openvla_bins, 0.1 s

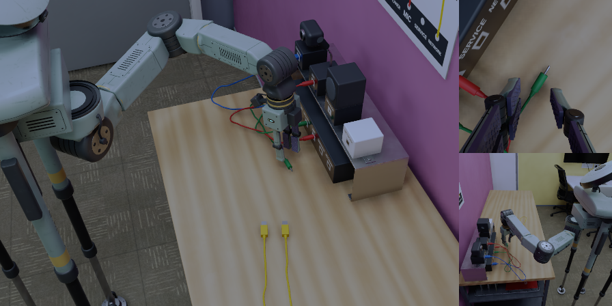R 140 -10 1450, 14 74 65, -63 58 -52, 35. Base. Camera 1081, -6 -70 -71

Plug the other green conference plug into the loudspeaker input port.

128 133 133 128 128 128 75 128 128 128
